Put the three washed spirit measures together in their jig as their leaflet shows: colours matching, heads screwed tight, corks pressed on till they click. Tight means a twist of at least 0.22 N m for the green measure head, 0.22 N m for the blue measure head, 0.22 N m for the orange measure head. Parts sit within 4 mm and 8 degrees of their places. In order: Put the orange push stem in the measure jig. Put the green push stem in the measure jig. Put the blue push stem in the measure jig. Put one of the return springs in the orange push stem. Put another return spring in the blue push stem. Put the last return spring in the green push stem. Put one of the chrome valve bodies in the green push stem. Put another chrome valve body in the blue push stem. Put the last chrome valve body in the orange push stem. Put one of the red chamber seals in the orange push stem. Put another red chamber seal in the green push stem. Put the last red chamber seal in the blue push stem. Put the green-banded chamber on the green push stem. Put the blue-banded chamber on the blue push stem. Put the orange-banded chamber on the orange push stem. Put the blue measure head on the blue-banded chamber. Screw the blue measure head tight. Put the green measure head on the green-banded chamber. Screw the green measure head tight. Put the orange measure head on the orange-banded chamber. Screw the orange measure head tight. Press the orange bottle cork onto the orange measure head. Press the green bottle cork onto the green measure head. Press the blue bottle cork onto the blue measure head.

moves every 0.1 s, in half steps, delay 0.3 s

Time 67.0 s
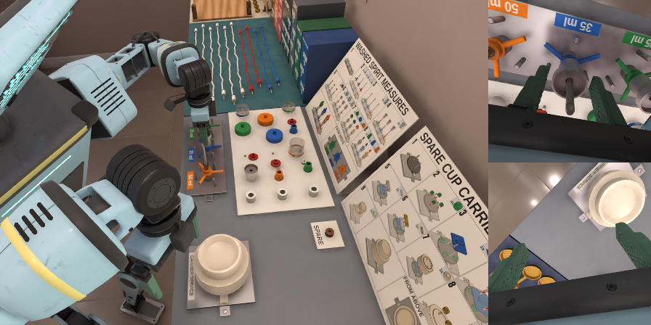C545 R462632319499600500542501591110e406588269 L462668446500600500492500600053e417626507

L537476471
L551502457500500500503
L563524446
L573536441
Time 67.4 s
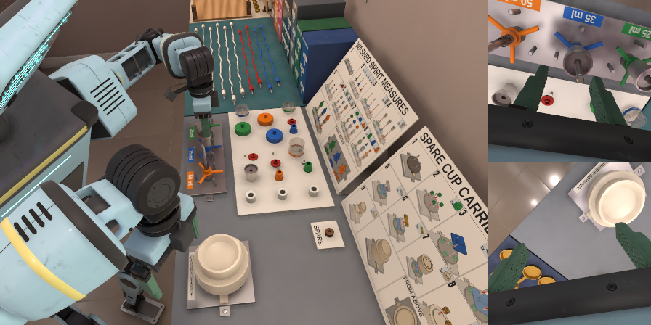C545 R462632319499600500542501591110e406588269 L467659442500600500492500600053e426621504

L577538439
L574538439
L574538439
L563534449e562494445
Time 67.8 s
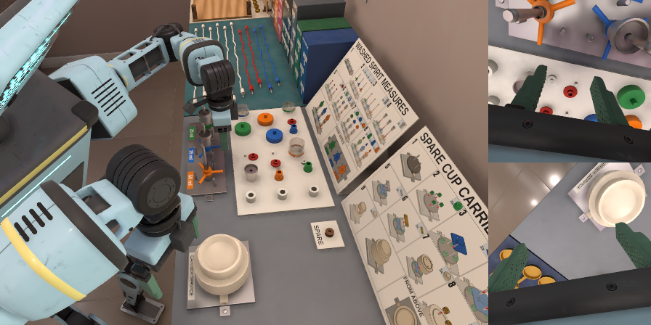C545 R462632319499600500542501591110e406588269 L480664431500600500492500600056e438616498

L548526462e543500461
L526516478e525500476
L512504492e508498491
Le501502498
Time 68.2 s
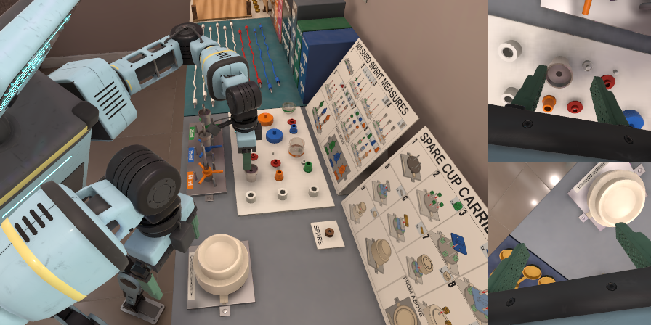C545 R463633319499600500542501591110e406588269 L495672419500600500492500600056e454612486

L500500500500500500500
hold
L500508500
L499520502
L499528502
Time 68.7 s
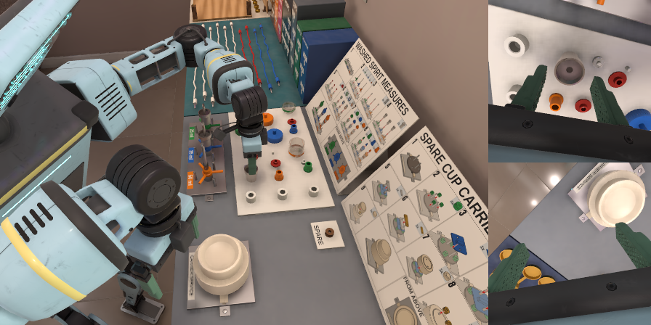C545 R462632319499600500542501591110e406588269 L497673417500600500492500600056e457613482

L500530500e503498500
L500526500
L500516500
L500510500
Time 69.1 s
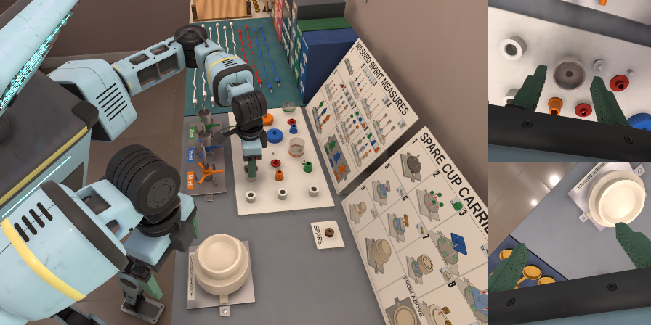C545 R462632319499600500542501591110e406588269 L497677417500600500492500600056e457613482

L500506500
hold
hold
L500500500500500500479
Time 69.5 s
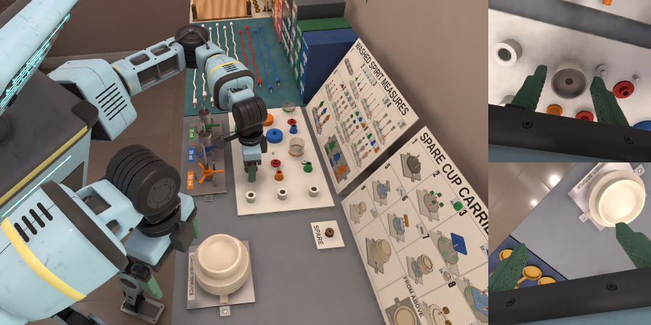C545 R462632319499600500542501591110e406588269 L497681417500600500492500600056e457613482

hold
hold
hold
L500498500
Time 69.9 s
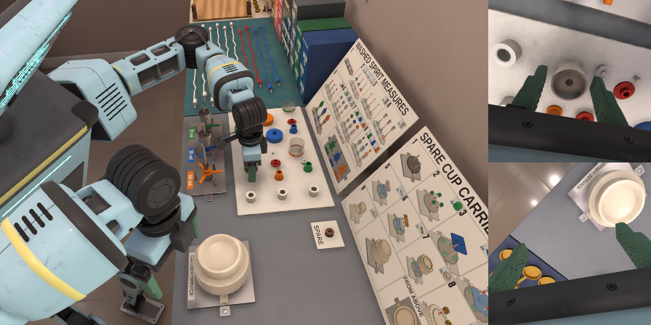C545 R462632319499600500542501591110e406588269 L497681417500600500492500600048e457613482

L500482500
L498462499500500500494
L489444501
L475432502
L460422501
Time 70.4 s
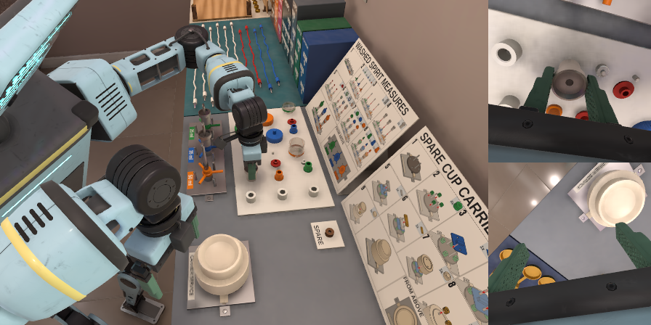C545 R463632319499600500542501591110e406588269 L497678417500600500492500600039e457612482

L448416501
L442414501
L442414504
L445418504e489488507
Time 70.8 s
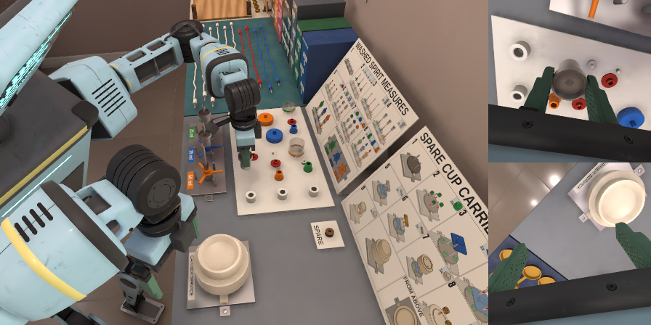C545 R462632319499600500542501591110e406588269 L492665417500600500492500600039e454609485

L446424502
L443448502
L442474501
L449496502
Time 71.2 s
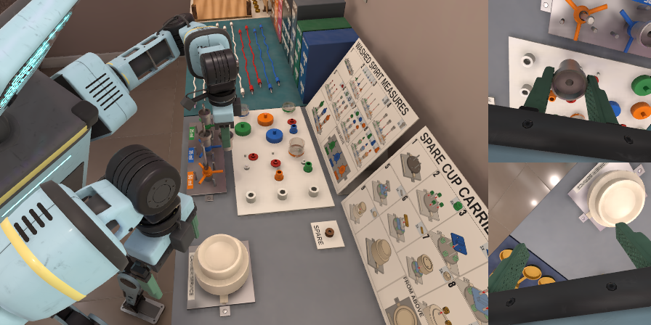C545 R462632319499600500542501591110e406588269 L478644418500600500492500600039e450605488

L459506502
L476506501
hold
hold
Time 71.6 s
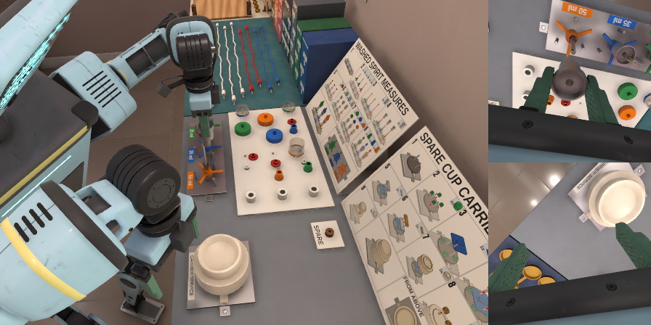C545 R462632319499600500542501591110e406588269 L468639418500600500492500600039e448605490

hold
L500514500
L498528499
L498534499
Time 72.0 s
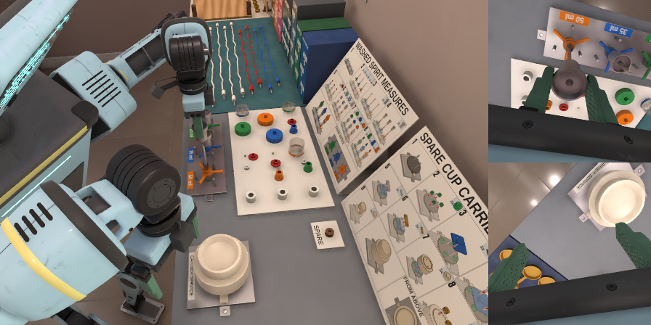C545 R462632319499600500542501591110e406588269 L464640418500600500492500600039e447605491

L500534500
L500550500
L500568500
L500578500
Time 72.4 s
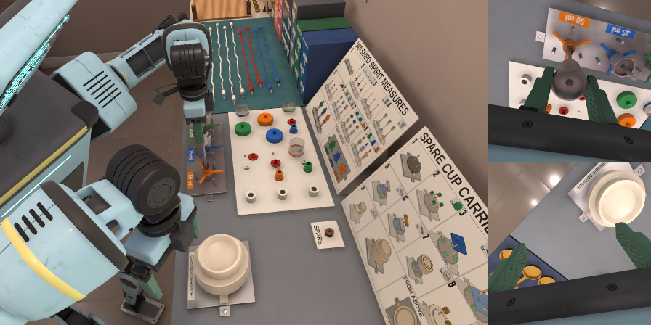C545 R462632319499600500542501591110e406588269 L464645418500600500492500600039e447607491

L499578502
L499560502
L498540499
L498524499
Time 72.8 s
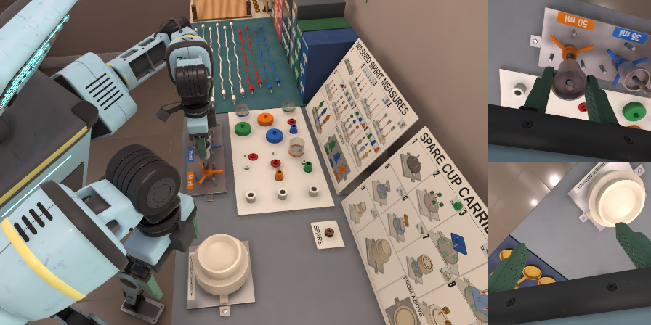C545 R462632319499600500542501591110e406588269 L464659418500600500492500600039e446611492

L500514500
L500508500
hold
hold
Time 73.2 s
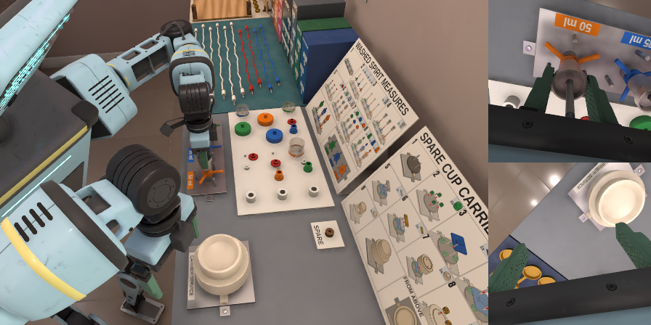C545 R462632319499600500542501591110e406588269 L464669418500600500492500600039e446613493

hold
L500498500500500500514
hold
L500500500
hold
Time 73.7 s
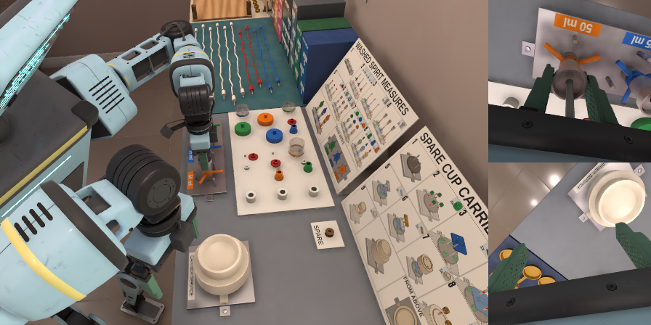C545 R462632319499600500542501591110e406588269 L464670418500600500492500600039e446613493

L500492500
L500474500
L502450501
L502424501e503488497
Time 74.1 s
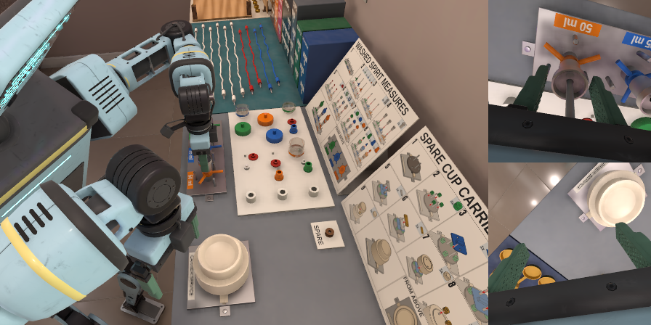C545 R462632319499600500542501591110e406588269 L464670418500600500492500600053e446613493

L506418502e505486494
L512430507
L524452515500500500491
L538476524
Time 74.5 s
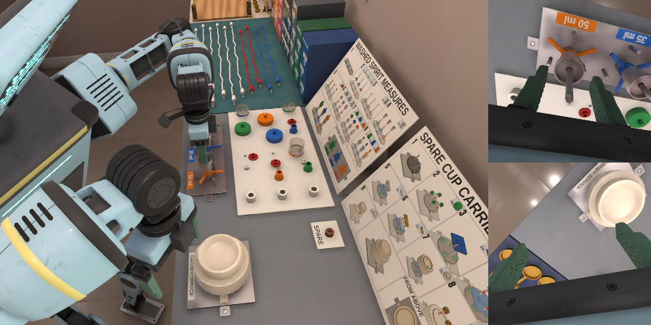C545 R462632319499600500542501591110e406588269 L464659418500600500492500600053e445611493

L547504528502500501484
L550534531
L551556532500500500495
L556566536
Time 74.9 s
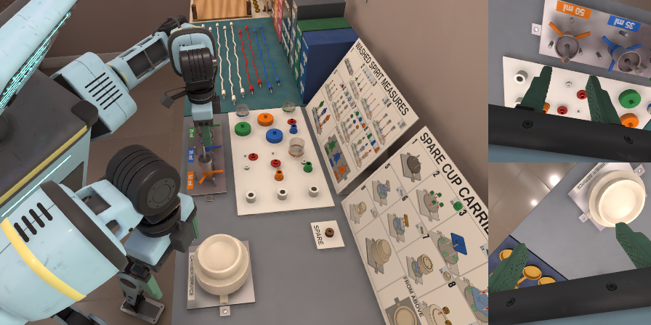C545 R462632319499600500542501591110e406588269 L469648421500600499492501600044e445609493

L559572536
L559574536
L557572537
L557570537
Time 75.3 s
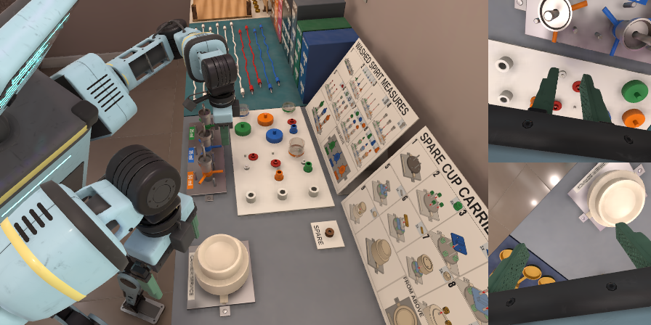C545 R462632319499600500542501591110e406588269 L481659428499600500492500600028e443613495

L550562531
L537544521
L522526511
L509510505
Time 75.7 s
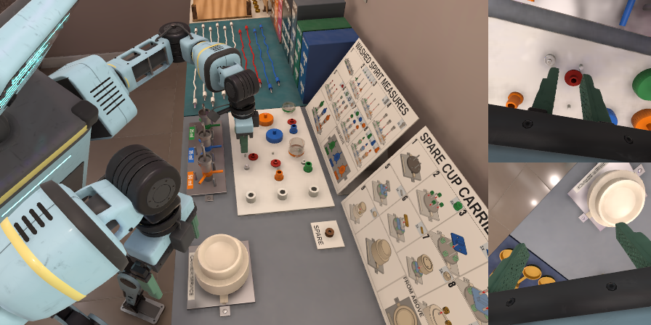C545 R462632319499600500542501591110e406588269 L494675437499600500492500600028e443615495

hold
hold
hold
L498512499
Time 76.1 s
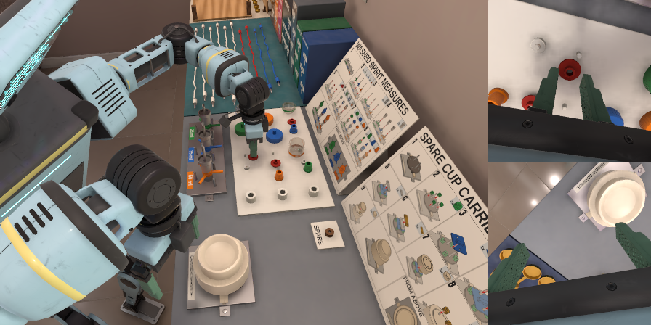C545 R462632319499600500542501591110e406588269 L499681440500600500492500600028e445615493

L500526500
L500524500
L500514500
L500506500
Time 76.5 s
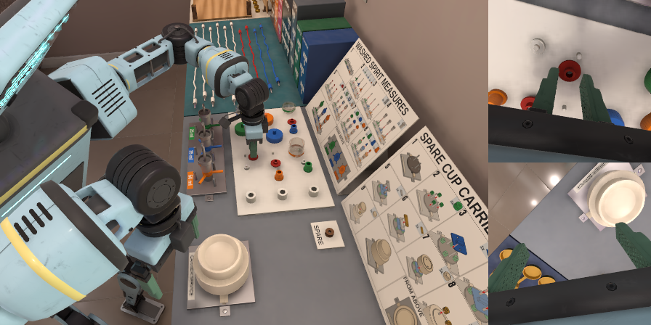C545 R462632319499600500542501591110e406588269 L499684440500600500492500600028e445616493

L500504500
hold
L500502500500500500481
hold
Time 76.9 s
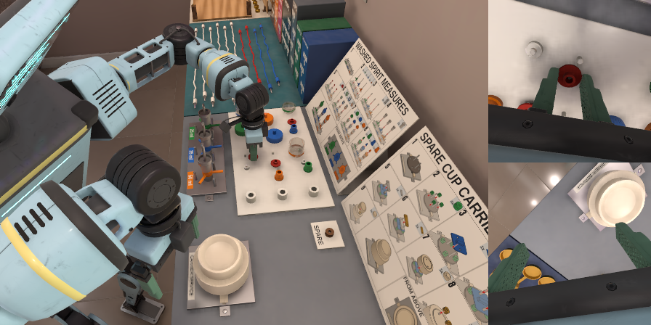C545 R462632319499600500542501591110e406588269 L499686440500600500492500600028e445616493

hold
hold
L500488500
L500472500500500500495
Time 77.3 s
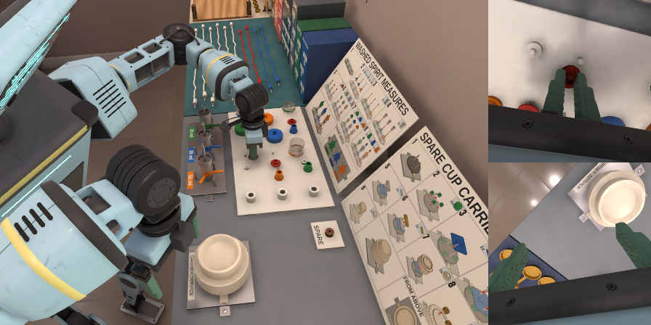C545 R462632319499600500542501591110e406588269 L499686440500600500492500600013e445616493

L491454492500500500504
L473442483
L455432473
L446426465500500500500
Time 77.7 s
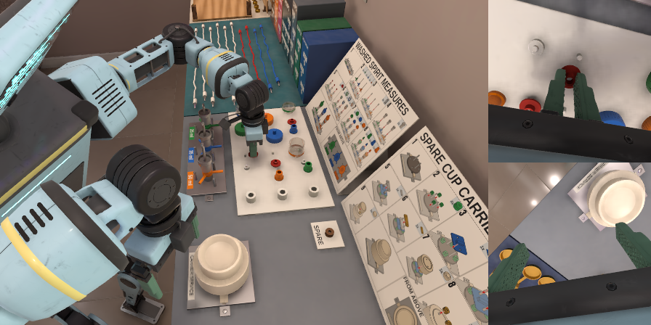C545 R462632319499600500542501591110e406588269 L499682440500600500492500600013e445616493

L440422463
L438422462e503492500
L437422460e509490495
L438424462
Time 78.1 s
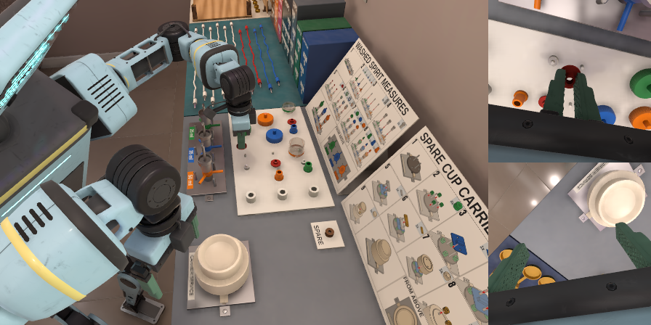C545 R462632319499600500542501591110e406588269 L487665432501600500492500600013e442614495

L441438461
L444460464
L450484469
L459502474
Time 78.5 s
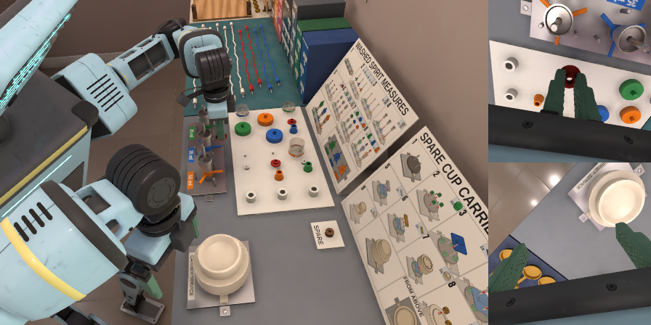C545 R462632319499600500542501591110e406588269 L475650425501600500492500600013e444612494

L471508481
L486506491
L496502499500500500500
hold
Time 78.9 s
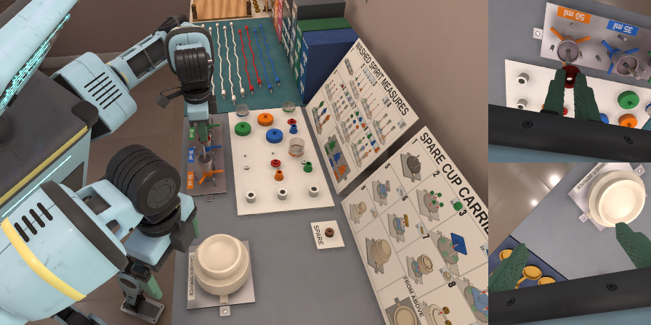C545 R462632319499600500542501591110e406588269 L465647418500600500492500600013e446608492

hold
L500504500
L500508500
L500512500
